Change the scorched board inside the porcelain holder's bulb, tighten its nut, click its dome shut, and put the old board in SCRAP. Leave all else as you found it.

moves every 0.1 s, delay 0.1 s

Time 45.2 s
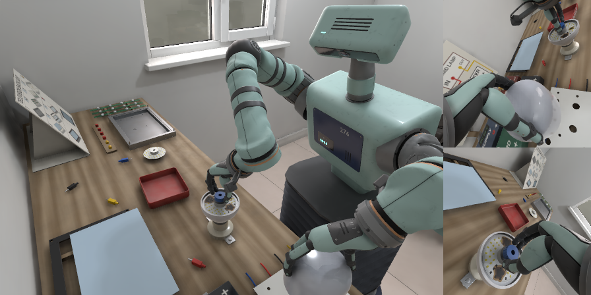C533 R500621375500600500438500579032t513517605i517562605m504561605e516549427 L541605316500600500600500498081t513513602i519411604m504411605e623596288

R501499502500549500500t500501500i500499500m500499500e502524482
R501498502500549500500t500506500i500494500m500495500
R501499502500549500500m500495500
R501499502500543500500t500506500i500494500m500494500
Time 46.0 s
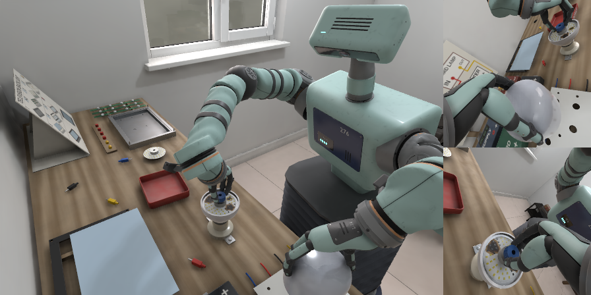C533 R500621375500600500553500585021t511522605i517556605m504556605e514564421 L541605316500600500600500498081t513513602i519411604m504411605e623596288

Rt505526489i499484494
Rt505527489i499482493m500490496
R502498503499492500500t505519494i499487496m500494498
R502498503500481500500t504516495i499489497m500495499 Lt499480503i497528503
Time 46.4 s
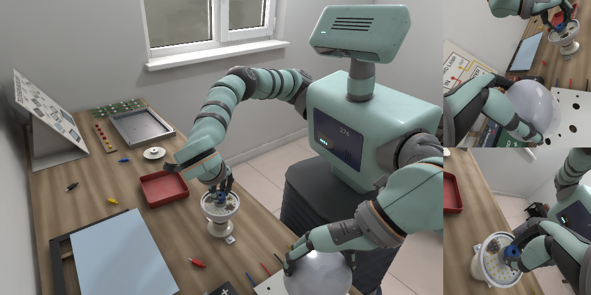C533 R500621375500600500551500586019t511523604i518555605m503555605e514564421 L541605316500600500600500498081t513513602i519411604m504411605e623596288

R501498503500468500500t503515496i499491498m500496499
R501498503500457500500i499490497
R501498503500452501500t502517495i500489497
R500499502500450500500t501519495i500488497
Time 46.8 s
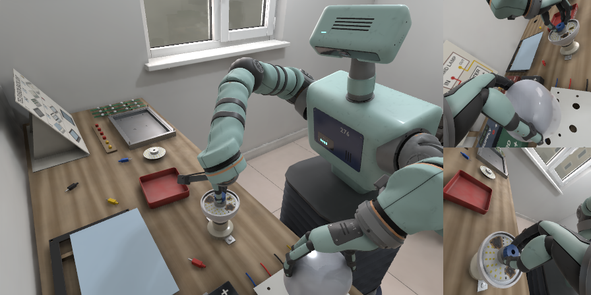C533 R500621375500600500500500600020t514522605i517556605m503554605e518559420 L541605315500600500600500498081t513513602i518411604m504411605e623596288

R500499502500449500500t501518495i500489497e496484515
R500498502500449500500
R500498502500450500500t500517495
R500499502499450500500
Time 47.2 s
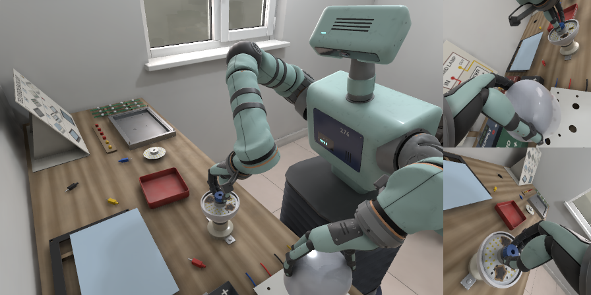C533 R500621375500600501429499571020t514522605i517555605m503554605e517550426 L541605316500600500600500498081t513513602i518411604m504411605e623596288

R500499502499450500500
R500498502500450500500
R501499501500450500500
R501499501500450499500e478506540
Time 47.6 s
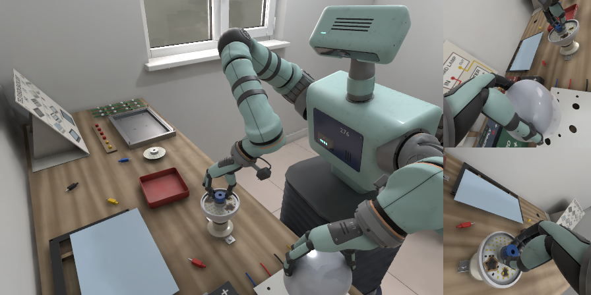C533 R500621375500600500400500501020t514522605i517556606m503554605e511545440 L541605316500600500600500498081t513513602i518411604m504411605e623597288

R501498502500450499500
R501498502500450500500t500516495
R501499502500450500500
R501499502499450499500
